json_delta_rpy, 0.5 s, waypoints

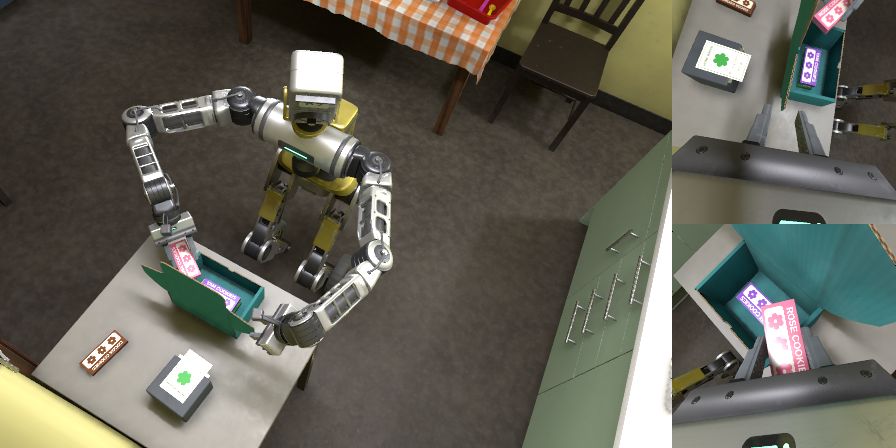R 505 -117 135, 32 49 -81, 84 -55 0, 48. L 591 182 219, 0 -57 -82, -100 -1 0, 34. Base. Camera 926 419 1435, -49 -15 -86, -47 88 11

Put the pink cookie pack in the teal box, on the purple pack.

{"right": {"position": {"x": 6.7, "y": 109.6, "z": -7.7}, "rotation": {"roll": 1.3, "pitch": -1.1, "yaw": 33.2}, "grip": 0.42}, "left": {"position": {"x": -0.2, "y": -0.2, "z": -0.1}, "rotation": {"roll": 0.1, "pitch": 0.0, "yaw": 0.0}}, "base": {"forward": 0.2, "left": 0.0, "turn_left": 0.0}}
